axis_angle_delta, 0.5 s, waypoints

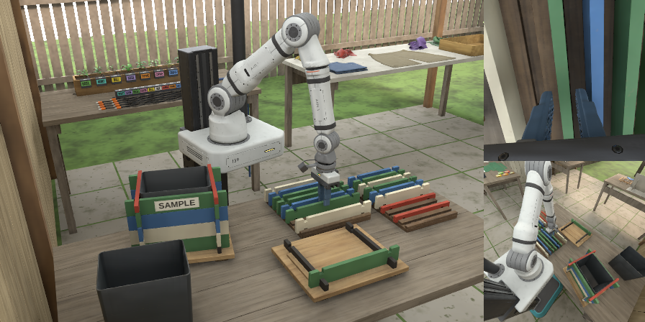R 440 152 69, 0 0 -100, -98 18 0, 23. Base. Camera 1488 -856 880, -77 49 -41, 55 83 -3

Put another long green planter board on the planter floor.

position: 0.0 0.0 -1.5; rotation: 0.23 -0.97 -0.05 0.2
base: 0.0 0.0 0.0
